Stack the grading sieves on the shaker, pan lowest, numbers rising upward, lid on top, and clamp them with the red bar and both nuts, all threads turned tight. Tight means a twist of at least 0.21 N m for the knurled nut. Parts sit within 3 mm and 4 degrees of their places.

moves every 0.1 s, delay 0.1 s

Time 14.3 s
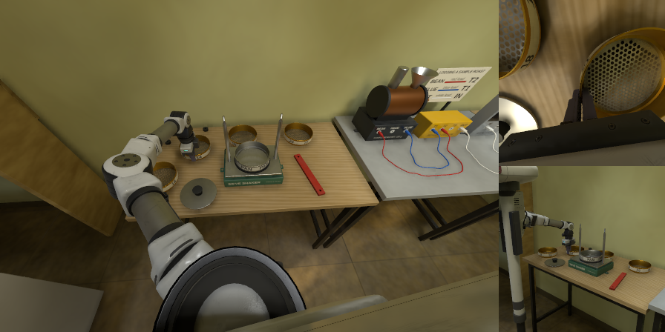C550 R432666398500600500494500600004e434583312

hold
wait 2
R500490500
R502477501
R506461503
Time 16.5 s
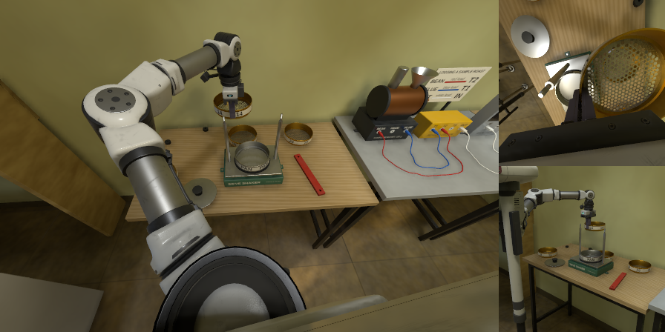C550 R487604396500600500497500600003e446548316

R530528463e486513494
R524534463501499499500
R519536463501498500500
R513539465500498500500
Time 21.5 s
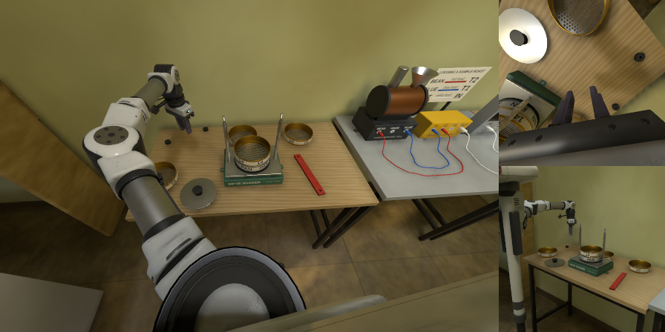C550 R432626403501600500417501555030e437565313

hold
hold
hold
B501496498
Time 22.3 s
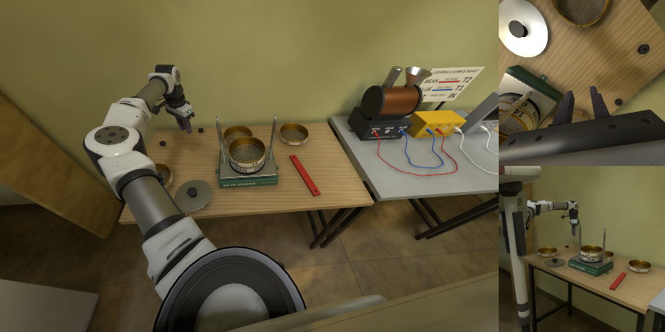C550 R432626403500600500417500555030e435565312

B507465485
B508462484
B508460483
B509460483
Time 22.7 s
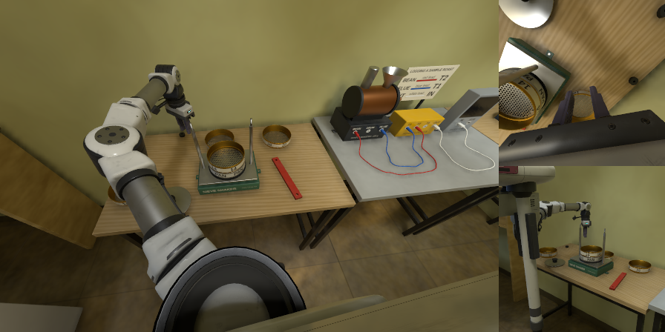C550 R432626403500600500417500555030e434565312

B508460483
B508463484
B507467486
B506472488
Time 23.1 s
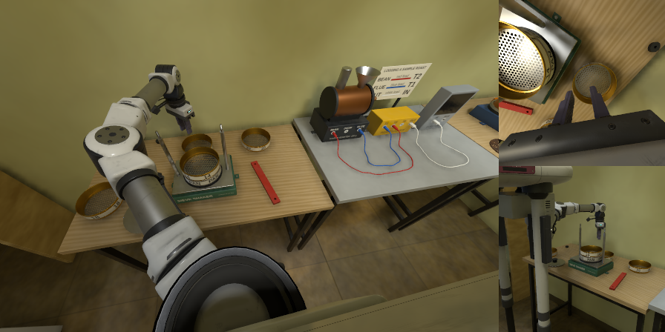C550 R432626403500600500417500555030e434565312

B505478491
B503484493
B502491496
hold
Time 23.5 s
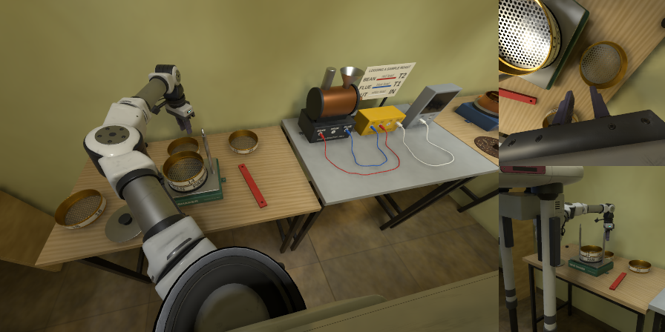C550 R432626403500600500417500555030e436565313

hold
hold
hold
hold
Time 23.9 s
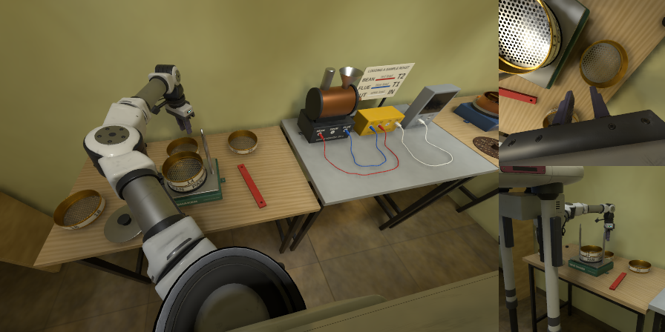C550 R432626403500600500417500555030e437565313

hold
hold
R496494499
R491489497
R484493495
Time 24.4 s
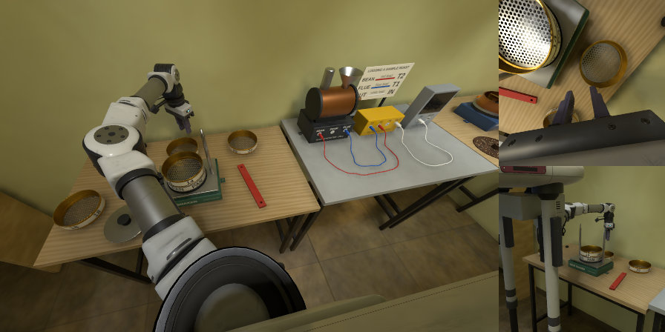C550 R431624403500600500417500555030e437565313

R481502494
R483516495
R490528497
R501540500
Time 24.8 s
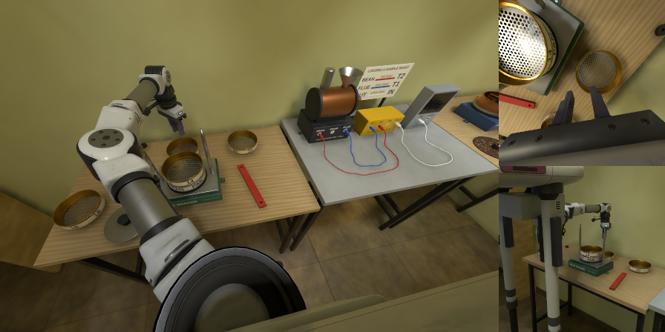C550 R424628401500600500417500555030e435565311

R510545503
R518547506
R520544506
R515535504
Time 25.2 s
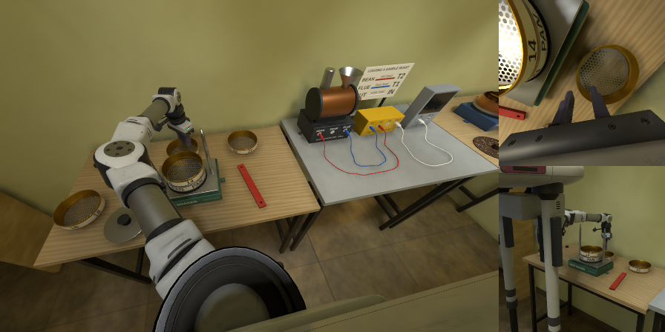C550 R429647402500600500417500555030e435574313

R506524502
R502512501
hold
R500500500
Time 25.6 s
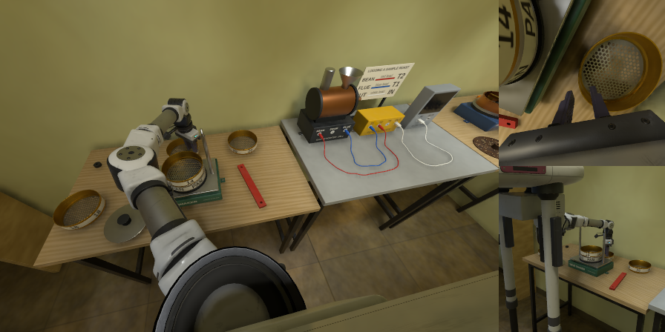C550 R432655403500600500417500555030e437580315

hold
R500501500
R500506498
R500513496
R500519497
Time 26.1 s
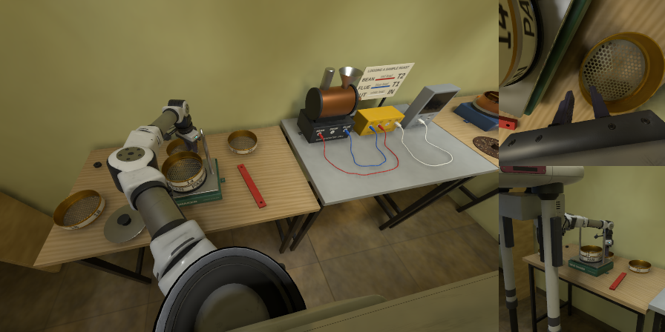C550 R432657402500600500417500555030e437581314

R500521498
R500518499
R500512500
R500506500
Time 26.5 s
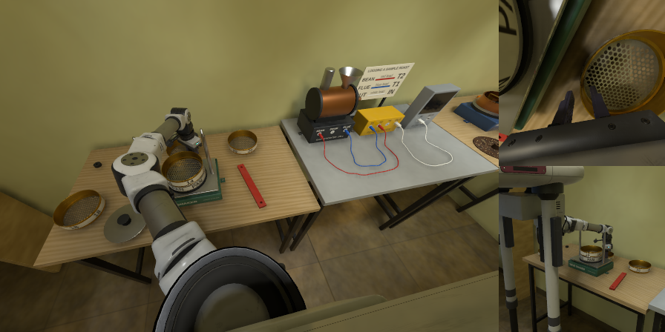C550 R432665402500600500417500555030e437585314

hold
hold
R500500500500500500470
hold
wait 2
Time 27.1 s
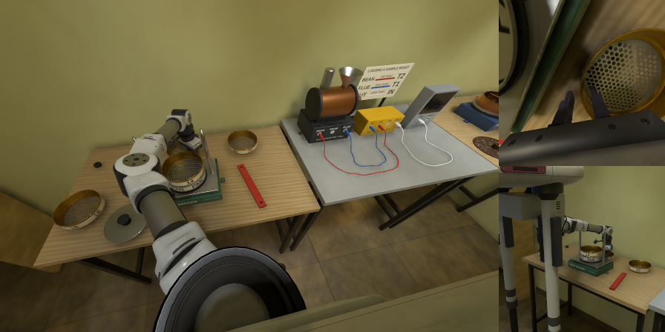C550 R432666402500600500417500555030e437586314

hold
hold
hold
hold
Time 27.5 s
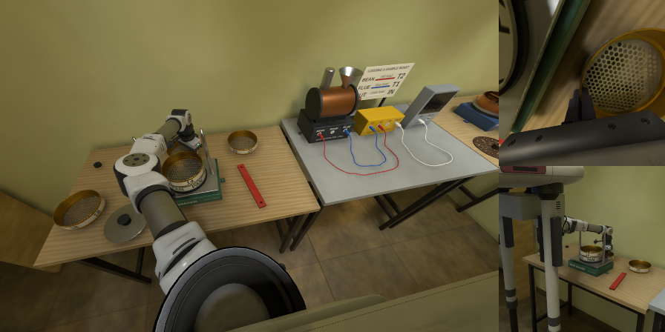C550 R432666402500600500417500555003e437586315

R500490500
R500479500500501500500
R500465498500505500500
R502454495501509500500
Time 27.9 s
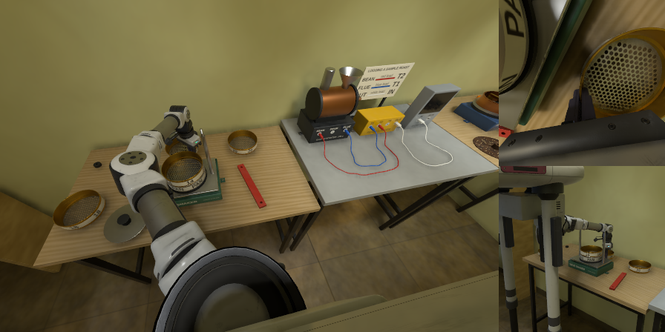C550 R432661401501600499417501556003e437584314

R503449490501512501500
R503449485500514501500
R503451479500514500500
R503453475500513500500
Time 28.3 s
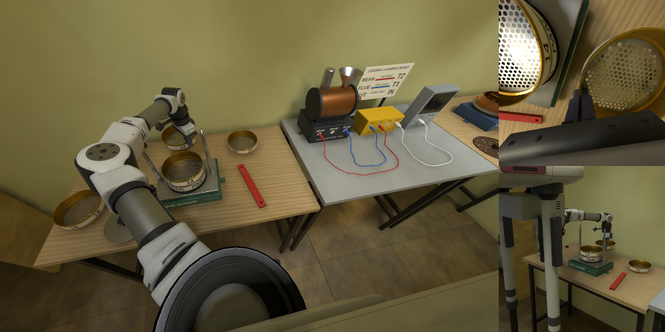C550 R433640397500600500429500571003e431572308

R503457469500512500500
R504461465500512500500
R504466460500512500500
R504472456500512500500
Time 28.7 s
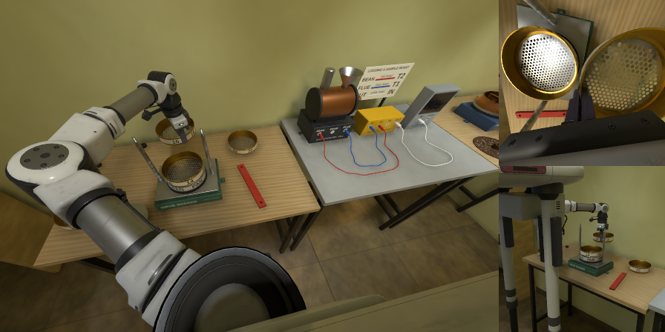C550 R435622383500600500443500582003e423560296

R504481451499513500500
R504489449499514500500
R505500449500514500500
R505510450500514500500
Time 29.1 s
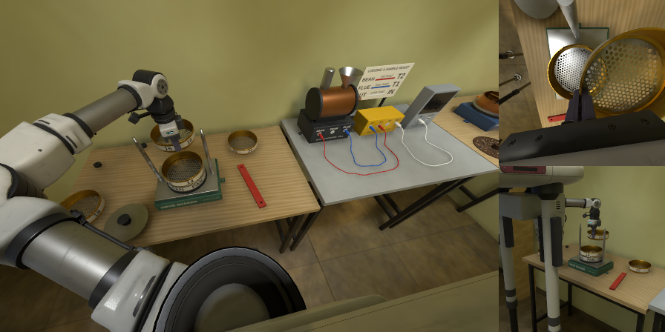C550 R437615362500600500461500592003e416553278

R505519455500514500500
R504524464500512500500
R503524478500507500500
R501519490500503500500
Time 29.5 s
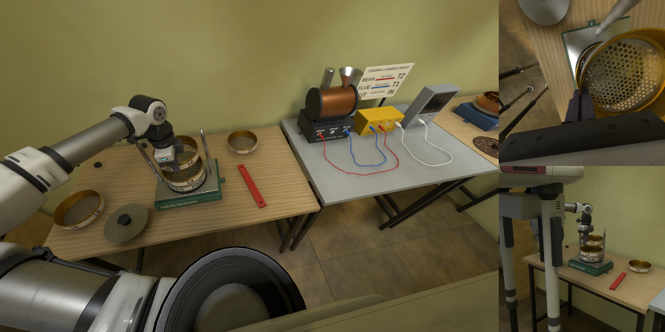C550 R439623345500600500479500598003e411555261

R501510498
R500503500
R500499500501500500500
hold
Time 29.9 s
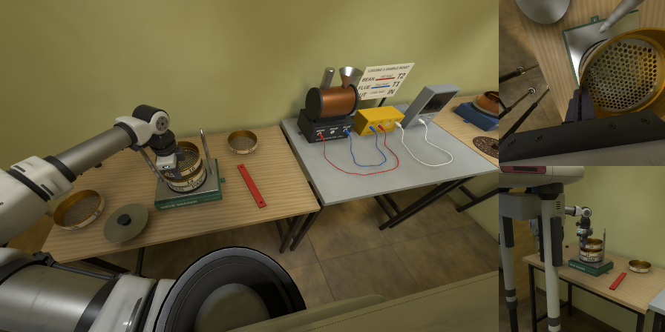C550 R439627344500600499480501598003e410558260

R500500500
R501503500501500500500
R502506499
R501508499
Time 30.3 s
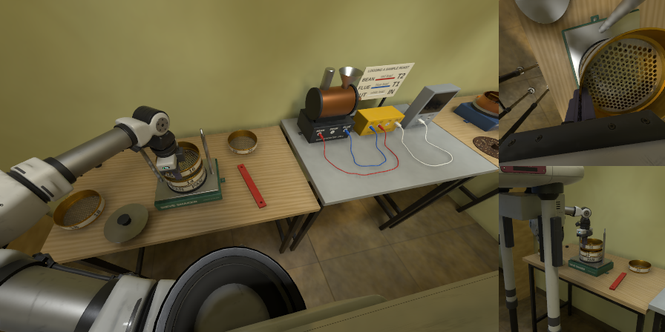C550 R439628343500600500480500598003e410558259

R500508499
R500507500501500500500
R500507500501500500528
R500505500
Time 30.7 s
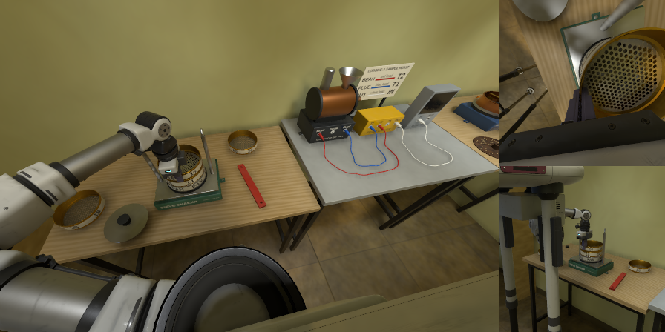C550 R439632343500600500480500598003e410560259

hold
hold
hold
hold
